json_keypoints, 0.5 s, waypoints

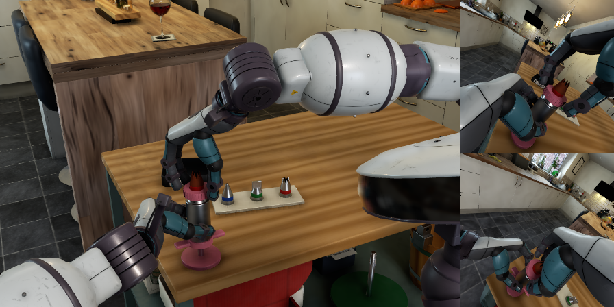R 695 104 169, 0 0 -100, 87 49 0, 58, tips 21 16 153, 31 96 155, 5 95 155. L 695 107 84, 22 -86 -47, -97 -25 0, 39, tips 21 -26 153, 30 -85 155, 6 -85 154. Camera -120 368 647, 83 -34 -44, -39 -92 -3
{"right": {"points": [695.7, 103.5, 288.6, 661.1, 84.8, 168.6, 729.4, 123.3, 168.6], "thumb": [21.3, 16.5, 153.4], "index": [30.5, 95.9, 155.1], "middle": [5.1, 94.7, 154.9]}, "left": {"points": [668.3, 209.7, 140.3, 666.7, 99.5, 84.4, 723.5, 114.5, 84.2], "thumb": [21.5, -25.9, 153.2], "index": [29.6, -84.8, 154.6], "middle": [6.4, -85.3, 154.0]}}

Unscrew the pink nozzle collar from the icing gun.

{"right": {"points": [698.2, 102.2, 286.6, 662.2, 123.6, 167.2, 731.1, 82.1, 166.0], "thumb": [21.2, 17.8, 153.4], "index": [29.5, 98.2, 155.0], "middle": [6.1, 98.2, 154.9]}, "left": {"points": [668.8, 210.0, 140.2, 674.5, 101.6, 84.6, 716.8, 112.7, 84.4], "thumb": [23.2, -57.9, 144.3], "index": [29.3, -63.5, 148.2], "middle": [6.9, -73.7, 150.2]}}
